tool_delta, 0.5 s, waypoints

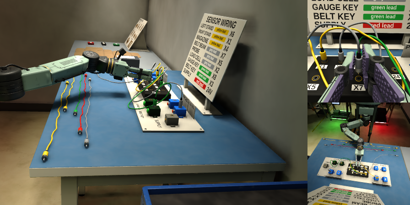R -2 304 1264, 97 18 19, 19 -1 -98, 11. Base. Camera 397, 3 32 95, 100 -9 0

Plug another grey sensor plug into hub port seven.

R478500504499499501489 B500500500
